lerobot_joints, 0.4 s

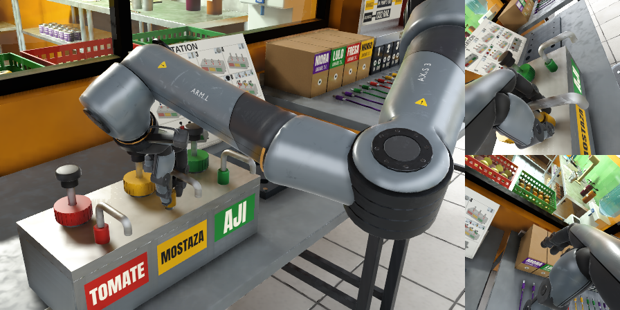R joints 12 78 31 132 74 -113 56, 432 -396 466, -1 0 -100, 90 -43 -1, 96, tips 17 -13 122, 29 106 123, 6 107 125, -18 107 121. L joints -18 64 20 112 104 -84 -64, 398 414 153, 0 -4 -100, -31 95 -3, 12, tips 17 -32 123, 25 -61 124, 6 -61 124, -13 -42 57. Torso joints 692. Base. Camera -67 908 543, 51 -74 -43, -82 -58 3
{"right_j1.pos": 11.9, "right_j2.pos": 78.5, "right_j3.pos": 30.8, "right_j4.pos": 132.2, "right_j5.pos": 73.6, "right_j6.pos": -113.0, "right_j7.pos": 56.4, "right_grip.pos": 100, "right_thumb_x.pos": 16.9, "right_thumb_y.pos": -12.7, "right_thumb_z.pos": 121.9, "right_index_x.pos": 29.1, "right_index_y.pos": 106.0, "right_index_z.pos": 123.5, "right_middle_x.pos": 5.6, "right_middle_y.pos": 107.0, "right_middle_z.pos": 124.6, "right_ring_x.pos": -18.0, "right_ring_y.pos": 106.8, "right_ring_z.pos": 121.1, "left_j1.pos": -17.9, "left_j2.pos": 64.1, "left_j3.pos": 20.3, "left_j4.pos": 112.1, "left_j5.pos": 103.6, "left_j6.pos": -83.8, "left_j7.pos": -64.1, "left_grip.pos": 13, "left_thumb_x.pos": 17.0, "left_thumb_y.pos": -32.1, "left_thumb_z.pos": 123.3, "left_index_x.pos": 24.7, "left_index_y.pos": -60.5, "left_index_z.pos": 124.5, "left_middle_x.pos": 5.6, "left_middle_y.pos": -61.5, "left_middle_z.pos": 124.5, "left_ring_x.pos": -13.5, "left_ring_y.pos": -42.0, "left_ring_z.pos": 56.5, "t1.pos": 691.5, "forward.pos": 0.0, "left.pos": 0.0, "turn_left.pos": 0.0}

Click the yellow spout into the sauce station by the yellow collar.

{"right_j1.pos": 12.1, "right_j2.pos": 78.7, "right_j3.pos": 30.5, "right_j4.pos": 132.2, "right_j5.pos": 73.7, "right_j6.pos": -112.8, "right_j7.pos": 56.5, "right_grip.pos": 100, "right_thumb_x.pos": 16.8, "right_thumb_y.pos": -12.7, "right_thumb_z.pos": 121.9, "right_index_x.pos": 29.1, "right_index_y.pos": 105.9, "right_index_z.pos": 123.5, "right_middle_x.pos": 5.6, "right_middle_y.pos": 107.0, "right_middle_z.pos": 124.6, "right_ring_x.pos": -18.0, "right_ring_y.pos": 106.8, "right_ring_z.pos": 121.1, "left_j1.pos": -17.4, "left_j2.pos": 63.4, "left_j3.pos": 18.3, "left_j4.pos": 111.0, "left_j5.pos": 102.4, "left_j6.pos": -82.9, "left_j7.pos": -65.3, "left_grip.pos": 0, "left_thumb_x.pos": 19.9, "left_thumb_y.pos": -56.7, "left_thumb_z.pos": 114.2, "left_index_x.pos": 23.7, "left_index_y.pos": -49.1, "left_index_z.pos": 120.3, "left_middle_x.pos": 5.6, "left_middle_y.pos": -48.4, "left_middle_z.pos": 118.5, "left_ring_x.pos": -13.2, "left_ring_y.pos": -41.2, "left_ring_z.pos": 57.0, "t1.pos": 691.5, "forward.pos": 0.0, "left.pos": 0.0, "turn_left.pos": 0.0}
